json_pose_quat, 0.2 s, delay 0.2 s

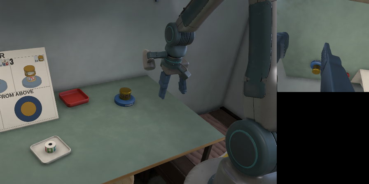R 476 -91 1039, 13 -2 -99, 18 98 0, 74. Base. Camera -185 537 1553, 69 -53 -50, -56 -82 11
{"arm": {"position": [0.476, -0.091, 1.039], "rotation": [0.065, 0.091, 0.994, -0.006], "gripper": 0.074}, "base": [0.000, 0.000, 0.000]}

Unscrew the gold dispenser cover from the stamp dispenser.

{"arm": {"position": [0.581, -0.105, 1.006], "rotation": [0.195, 0.406, 0.891, 0.049]}}
